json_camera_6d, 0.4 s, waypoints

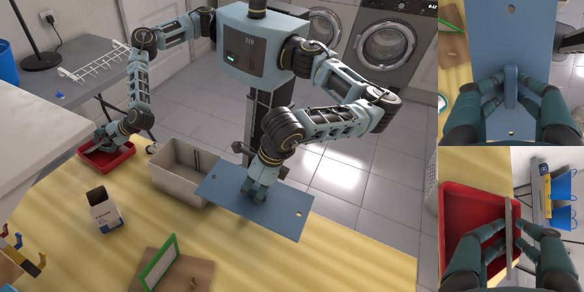R -430 -16 1003, -79 33 52, -51 -82 -26, 13, tips 19 -15 131, 19 14 131, -19 15 131, -19 -15 131. L 93 111 691, -14 65 75, 50 -60 62, 14, tips 19 14 130, 19 -15 131, -19 -15 131, -19 15 130. Base. Camera 756, -1 -72 -69
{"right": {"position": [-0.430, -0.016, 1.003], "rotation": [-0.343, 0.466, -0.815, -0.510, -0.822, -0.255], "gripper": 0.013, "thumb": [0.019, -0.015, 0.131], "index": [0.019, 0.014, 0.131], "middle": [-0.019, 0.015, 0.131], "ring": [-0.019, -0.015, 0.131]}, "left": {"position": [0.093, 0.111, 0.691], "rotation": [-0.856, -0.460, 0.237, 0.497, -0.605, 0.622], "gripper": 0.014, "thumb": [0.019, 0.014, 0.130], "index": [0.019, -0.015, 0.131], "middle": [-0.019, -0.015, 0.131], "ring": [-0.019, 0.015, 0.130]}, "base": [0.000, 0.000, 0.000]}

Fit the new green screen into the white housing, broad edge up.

{"right": {"position": [-0.416, -0.008, 0.995], "rotation": [-0.343, 0.466, -0.816, -0.510, -0.822, -0.255], "gripper": 0.016, "thumb": [0.019, -0.016, 0.131], "index": [0.019, 0.016, 0.131], "middle": [-0.019, 0.016, 0.131], "ring": [-0.019, -0.016, 0.131]}, "left": {"position": [0.093, 0.110, 0.691], "rotation": [-0.856, -0.460, 0.237, 0.497, -0.604, 0.623], "gripper": 0.000, "thumb": [0.019, -0.004, 0.122], "index": [0.019, 0.015, 0.114], "middle": [-0.019, 0.015, 0.113], "ring": [-0.019, -0.014, 0.114]}, "base": [0.000, 0.000, 0.000]}
